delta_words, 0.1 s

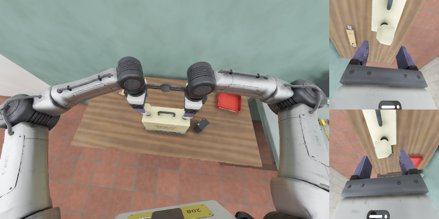R 102 425 206, 0 100 0, 10 0 100, 70. L -99 425 225, 0 100 0, -9 0 -100, 70. Base. Head -7 66. Camera 737, 0 91 41, 100 0 0

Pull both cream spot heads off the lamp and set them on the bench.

R right 6 down 13 near 2 tipaway 0 L right 6 down 13 near 2 cw 1 B500500500
